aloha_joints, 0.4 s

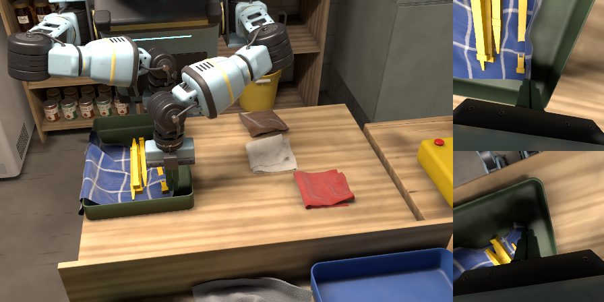R joints 133 13 -102 125 91 -75 116, 334 -3 43, 7 3 -100, 9 100 3, 2. L joints 130 7 -107 75 101 -76 66, 565 -2 44, 6 -2 -100, 1 100 -2, 2. Torso joints 368. Base. Camera 1440 21 832, -78 10 -62, 14 99 -1
[2.269, 0.122, -1.860, 1.317, 1.765, -1.322, 1.146, 0.02, 2.321, 0.228, -1.788, 2.187, 1.589, -1.307, 2.030, 0.01, 0.368, 0.000, 0.000, 0.000]

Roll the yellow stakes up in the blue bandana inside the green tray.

[2.275, 0.117, -1.854, 1.312, 1.770, -1.331, 1.146, 0.01, 2.328, 0.244, -1.775, 2.191, 1.611, -1.314, 2.007, 0.00, 0.368, 0.000, 0.000, 0.000]
